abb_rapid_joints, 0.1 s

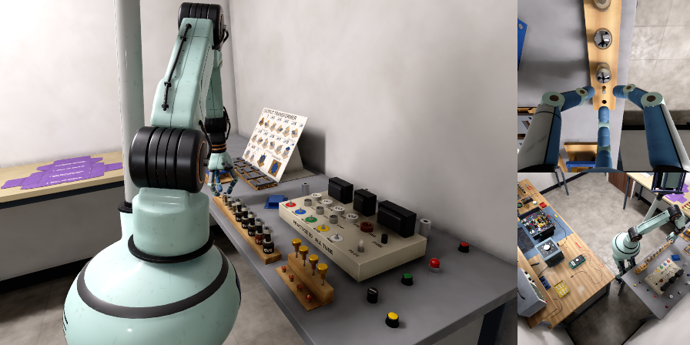R joints -63 39 106 -12 33 -76, 202 439 60, 0 0 -100, -86 51 0, 32, tips 0 -24 146, 21 12 146, -21 12 147. Torso joints 284. Base. Camera -104 -574 493, 39 86 -33, 90 -43 -5
MoveAbsJ [-62.9,38.6,106.1,-12.4,32.7,-75.9], vmax, fine, tool0;
g_MoveTo 32.3;
Set_thumb [0.0,-23.9,146.3];
Set_index [21.0,11.9,146.5];
Set_middle [-21.1,12.3,146.8];
Set_torso [284.5];
Set_base [0.0,0.0,0.0];

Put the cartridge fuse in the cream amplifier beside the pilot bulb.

MoveAbsJ [-62.8,39.3,106.0,-12.5,31.9,-75.7], vmax, fine, tool0;
g_MoveTo 25.5;
Set_thumb [0.0,-19.9,146.3];
Set_index [17.0,9.9,146.5];
Set_middle [-16.1,9.3,146.8];
Set_base [-0.1,0.1,0.0];
